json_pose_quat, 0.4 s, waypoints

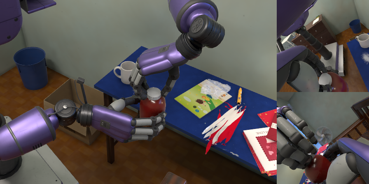R 617 494 184, 7 98 -18, 100 -7 0, 96, tips 26 22 218, 36 144 219, 6 145 219, -22 141 212, -47 153 192. L 618 505 279, 1 -3 -100, 83 55 -1, 47, tips 27 -45 217, 37 -118 219, 7 -119 219, -22 -113 213, -48 -116 191. Camera 1275 -189 1132, -54 50 -67, 66 75 3
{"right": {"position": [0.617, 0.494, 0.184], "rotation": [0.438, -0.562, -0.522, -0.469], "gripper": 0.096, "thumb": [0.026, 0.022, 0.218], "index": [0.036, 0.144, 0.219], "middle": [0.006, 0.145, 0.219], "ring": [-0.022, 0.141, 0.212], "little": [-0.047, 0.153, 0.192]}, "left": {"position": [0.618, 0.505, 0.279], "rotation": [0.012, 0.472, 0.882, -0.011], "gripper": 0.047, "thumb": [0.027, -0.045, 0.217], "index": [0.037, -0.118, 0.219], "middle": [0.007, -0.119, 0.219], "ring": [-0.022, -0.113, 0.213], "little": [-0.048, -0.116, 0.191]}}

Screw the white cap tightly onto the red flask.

{"right": {"position": [0.616, 0.494, 0.186], "rotation": [0.436, -0.560, -0.523, -0.472], "gripper": 0.082, "thumb": [0.029, 0.061, 0.211], "index": [0.036, 0.123, 0.217], "middle": [0.007, 0.132, 0.217], "ring": [-0.022, 0.136, 0.212], "little": [-0.048, 0.155, 0.191]}, "left": {"position": [0.621, 0.505, 0.277], "rotation": [0.000, 0.570, 0.821, -0.002], "gripper": 0.053, "thumb": [0.027, -0.041, 0.218], "index": [0.037, -0.122, 0.219], "middle": [0.008, -0.123, 0.219], "ring": [-0.022, -0.117, 0.213], "little": [-0.048, -0.120, 0.191]}}
